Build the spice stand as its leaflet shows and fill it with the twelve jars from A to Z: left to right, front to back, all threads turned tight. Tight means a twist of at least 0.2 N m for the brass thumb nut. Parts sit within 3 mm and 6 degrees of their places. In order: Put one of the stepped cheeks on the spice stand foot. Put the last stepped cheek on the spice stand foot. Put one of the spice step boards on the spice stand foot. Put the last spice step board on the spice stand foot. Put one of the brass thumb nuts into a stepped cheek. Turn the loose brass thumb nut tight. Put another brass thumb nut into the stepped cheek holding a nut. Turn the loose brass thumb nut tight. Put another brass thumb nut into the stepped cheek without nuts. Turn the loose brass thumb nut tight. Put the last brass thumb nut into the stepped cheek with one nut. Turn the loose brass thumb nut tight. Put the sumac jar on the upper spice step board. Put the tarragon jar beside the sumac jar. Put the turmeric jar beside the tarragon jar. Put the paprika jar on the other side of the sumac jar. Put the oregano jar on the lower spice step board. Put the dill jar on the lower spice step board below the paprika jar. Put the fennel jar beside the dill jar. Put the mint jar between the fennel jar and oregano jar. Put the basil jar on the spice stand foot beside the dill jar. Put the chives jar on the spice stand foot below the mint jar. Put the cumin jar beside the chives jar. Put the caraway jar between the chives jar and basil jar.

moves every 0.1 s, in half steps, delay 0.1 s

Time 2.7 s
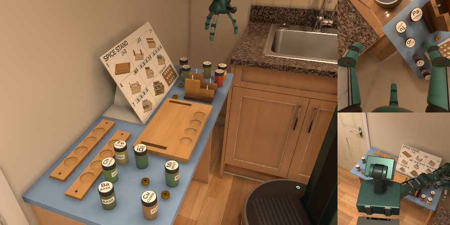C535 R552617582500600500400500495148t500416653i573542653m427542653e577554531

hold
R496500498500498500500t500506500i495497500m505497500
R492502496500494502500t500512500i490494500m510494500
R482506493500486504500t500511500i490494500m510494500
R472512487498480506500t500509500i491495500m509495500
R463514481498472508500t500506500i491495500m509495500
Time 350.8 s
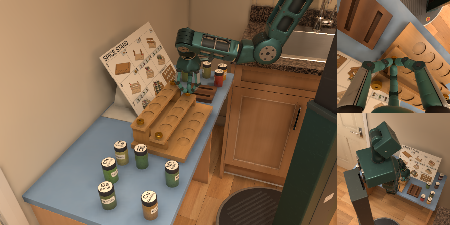C535 R514646499500600500474500404008t500488653i511506651m489506651e575594476

R502496501500414500500
R504498500500388500500
R504498500500384500500
R502498501500382500500t500501500
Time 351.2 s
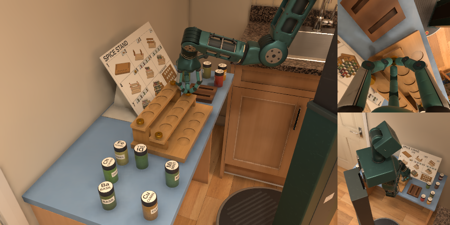C535 R514645499501600500533500406010t500487653i512507652m488507652e586597475

R499502502500390500500
R497510503501430503500
R499516502501480503500
R503514499500540500500
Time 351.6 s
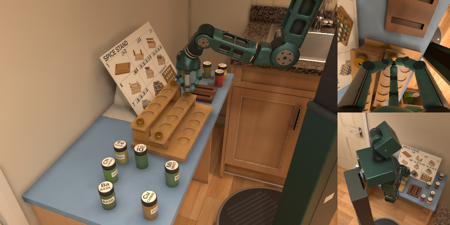C535 R513646499501600501581500441009t500488653i512507652m488507652e591598476

R503514499498588499500
R500514500498614499500t500499500
R500514500501622498500
R500512500501622498500
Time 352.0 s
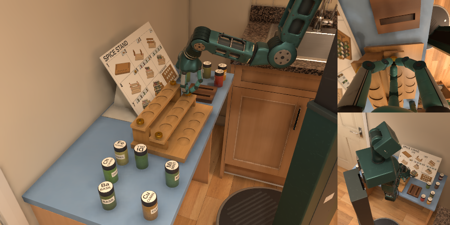C535 R514646499499600500535500406009t500488652i511506651m488507651e583597475

R500510500501614498500
R500502500501576498500t500499501
R500494500501524498500
R500494500501462498500
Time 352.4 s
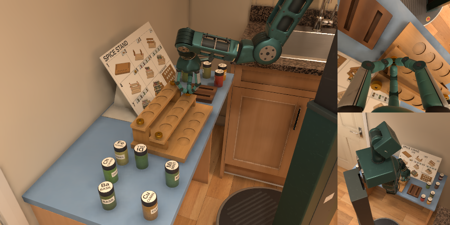C535 R514646499500600500473500404009t500488652i511506651m488507651e575594476

R502496501500414500500t500501500
R504498500500388500500
R504498502500382500500
R502498501500382500500
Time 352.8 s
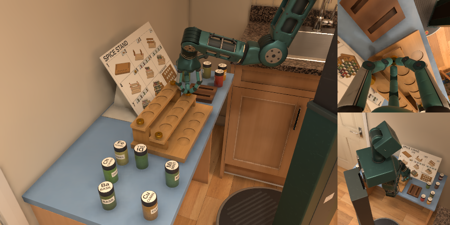C535 R514645499501600500533500406010t500488653i512507652m488507652e585597475

R499502502499392502500
R498510504501430503500
R499516502501478503500
R503514499500540500500
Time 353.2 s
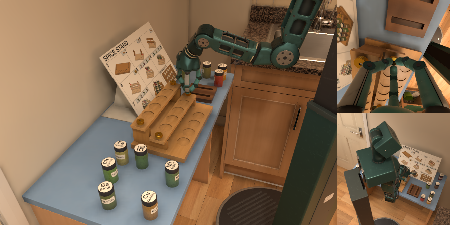C535 R513646499500600500582500442009t500488653i511507651m488507651e592598476

R503514499498590499500t500499499
R502514501499616497500
R500514500501622498500t500498499
R500512500501620498500t500499500i502501501
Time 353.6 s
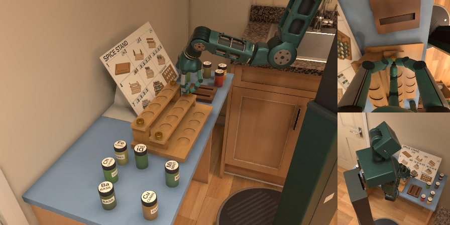C535 R514646499500600499535500406009t500488652i511506651m488507651e583597475

R500510500501614498500m499501501
R502502501501576498500t500501501
R502494501502524496500
R502492501501462498500
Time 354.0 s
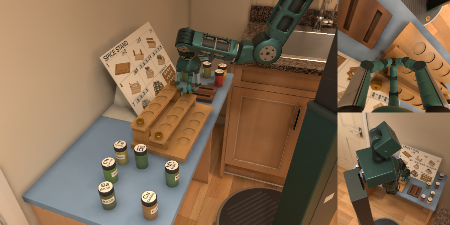C535 R514646499499600500473499404009t500487652i511506651m488507651e575594476

R500494500501414498500t500501500
R504498500500388500500
R504498502500382500500
R502500501499382502500
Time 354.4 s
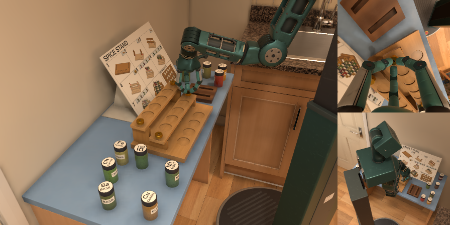C535 R514645499501600499533499406010t500488652i512507652m487507652e585597475

R499502502501390503500
R499510502501430503500
R499516502501480503500t500499500
R502516501500542500500
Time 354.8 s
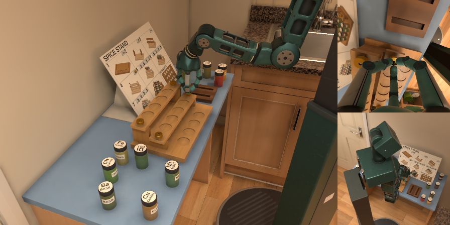C535 R514646499500600500582500442010t500488652i513507652m488507651e592598476

R502514501499590497500
R502512501499614497500
R501512503501620498500t500500501
R502512501501622498500i501500500
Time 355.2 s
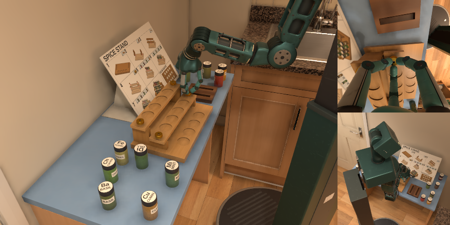C535 R514646499499600500535500406011t500488652i513508652m488507651e583597475

R502510501501614498500t500499501
R502502501501576498500
R502494501500524496500
R502494501499462497500
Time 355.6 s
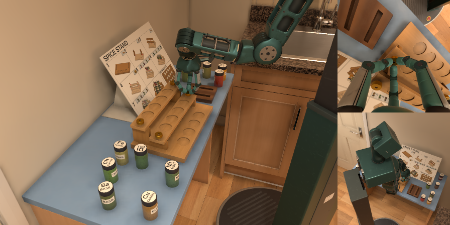C535 R513646499499600500473500404011t500488652i514508652m488507651e575594476

R502494501500414500500
R504498500500388500500
R503498499500382500500
R502500501500382500500
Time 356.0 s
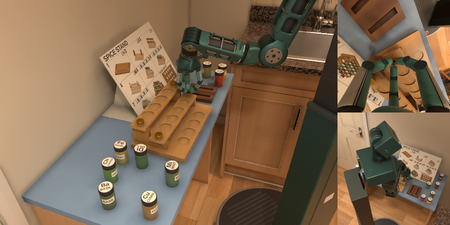C535 R514645499501600500533499406012t500487653i514508652m487507652e585597475

R499500502501392503500
R498500504501430503500
R499498502
R500500500500494500500
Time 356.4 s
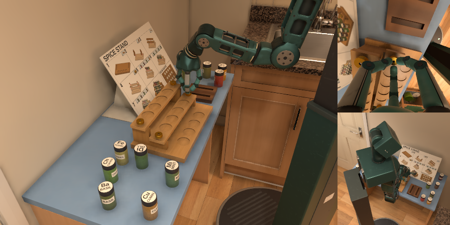C535 R514645499500600500582500442012t500487653i514508652m487507652e592598476

hold
R500500500
R500500500
R500510500
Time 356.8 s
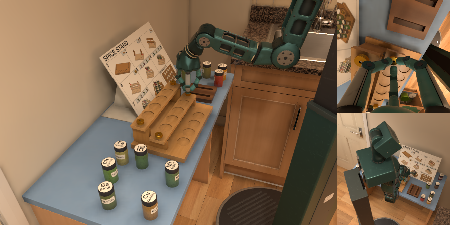C535 R514645499500600500582500443012t500487653i514508652m487507652e592598476

R502518501500508500500
R503516499500546500500
R503514499501590498500
R502512501499614497500
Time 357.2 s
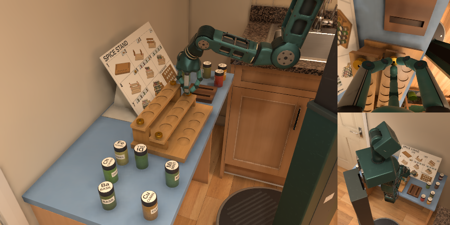C535 R514646499499600500562501421012t500487653i514508652m488507651e589598475

R502512501499620497500m498501502
R502512501501620498500
R502510501501612498500
R502502501501574498500
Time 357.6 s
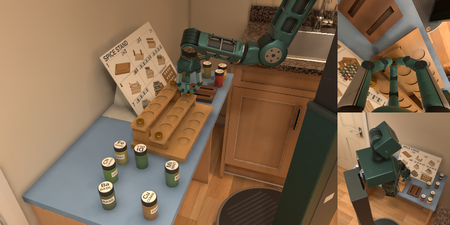C535 R513646499498600500485500401011t500487653i514508652m489507651e577595476

R502494501500524496500
R500494500500460496500
R500496500499412497500
R505498498500388500500
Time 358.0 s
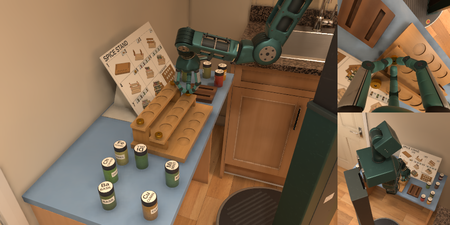C535 R513646499501600500502500400013t500487653i514508652m487508652e579596475

R504498500499382502500
R502500501499382502500
R499502502499390502500
R497510501501428503500
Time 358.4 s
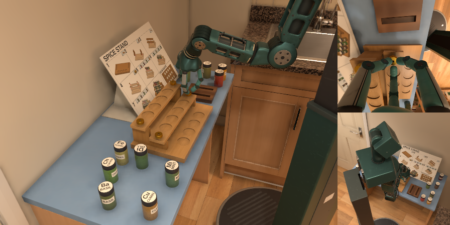C535 R514645499501600500574499433013t500487653i514508652m487508652e590598476

R499516502501478503500
R502514501500542500500
R503512499498590499500
R503512499499614497500
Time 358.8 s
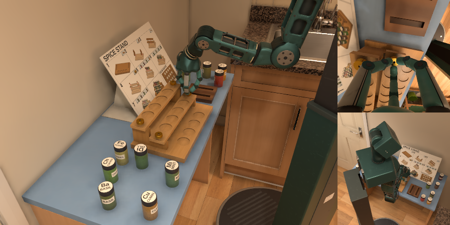C535 R513646499499600500562501422012t500488652i514508652m487508652e589598475

R503512499499620497500
R503512499499622497500
R503510497501614498500
R503502497501574498500
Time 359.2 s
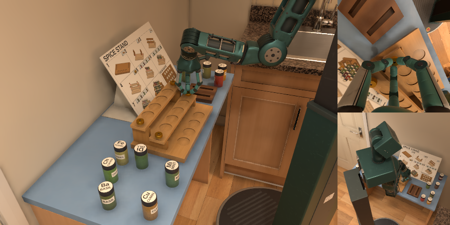C535 R514646499499600500485500401012t500488652i514508652m487508652e577595476

R501494498499524497500
R501492498499462497500
R503494499500414500500
R504498500500388500500
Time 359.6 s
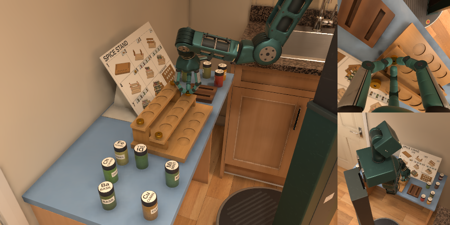C535 R513646499500600500503500400013t500487653i514508652m487508652e579596475

R504498502500384500500
R501500503500384500500
R499502502500390500500
R497510501501428503500
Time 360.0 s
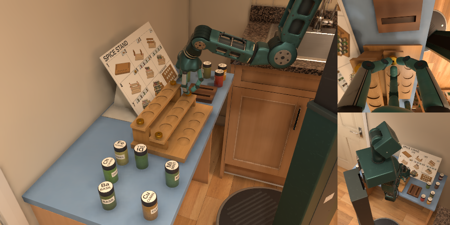C535 R514645499501600500574499433013t500487653i514508652m487508652e590598476

R499516502501480503500
R502516501500542500500
R503512499498590499500
R502512501498614499500
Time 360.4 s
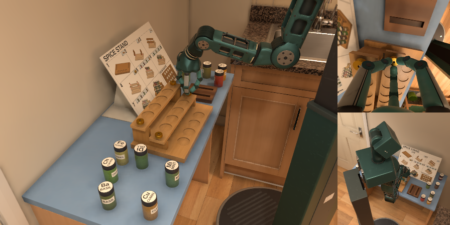C535 R513646499499600500562500422013t500487653i514508652m487508652e589598475

R502512501501620498500
R503512499501622498500
R503510499501614498500t500499501
R503500499499574497500
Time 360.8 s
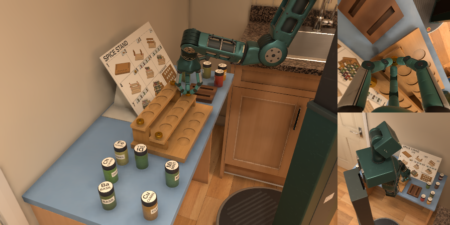C535 R513646499498600501485500401013t500488652i514508652m487508652e577595475

R503494499500524496500
R503492499499462497500
R503494499500414500500
R504498500500388500500
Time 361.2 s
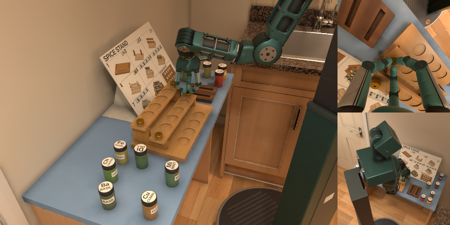C535 R513646499500600500502500400013t500487653i514508652m487508652e579596475

R504498502500384500500
R501500503500384500500
R497502503500390500500
R497510501501428503500
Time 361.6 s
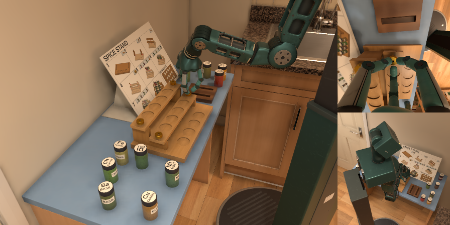C535 R514646499501600500574499433013t500487653i514508652m487508652e590598476

R499516502501478503500
R503514499500542500500
R504512500498590499500
R503512499498616499500
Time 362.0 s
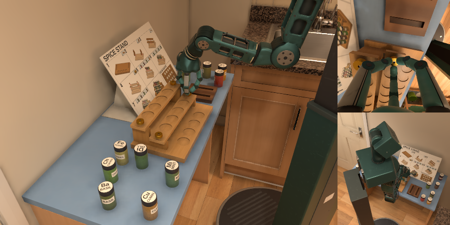C535 R513646499499600500562500422013t500487653i514508652m487508652e589598475

R502512501499620497500
R503512499501622498500m499501501
R503510499501614498500
R501502498501574498500
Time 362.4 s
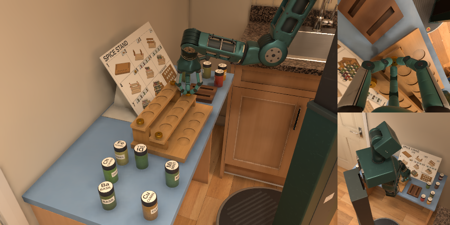C535 R514647499499600500485500401013t500487653i514508651m486508653e577595476

R501494498500524496500
R501492498499462497500
R503494499501414498500
R504498500500388500500
